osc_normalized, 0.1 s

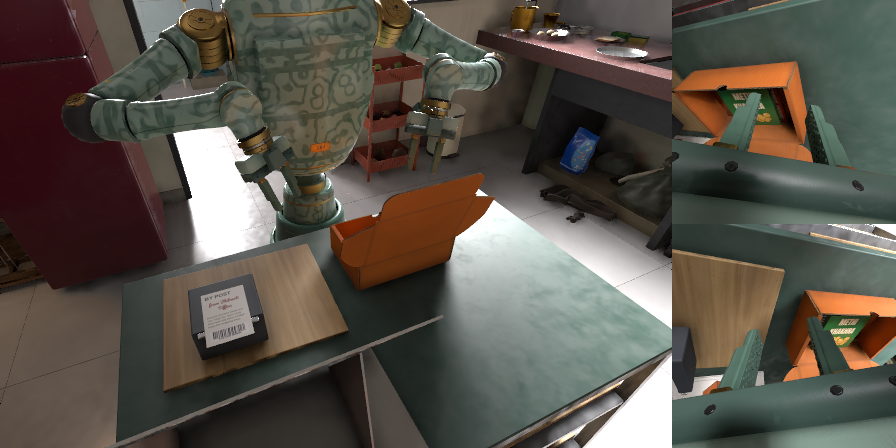R 386 -166 969, 25 29 -92, -45 88 16, 46. L 387 175 969, 26 -29 -92, 44 89 -16, 46. Base. Camera 1046 -314 1412, -74 29 -61, 38 92 -2

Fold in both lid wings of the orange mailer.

[0.000, 0.000, 0.000, 0.000, 0.000, 0.000, 0.16, 0.000, 0.000, 0.000, 0.000, 0.000, 0.000, 0.16, -0.008, 0.073, -0.003]
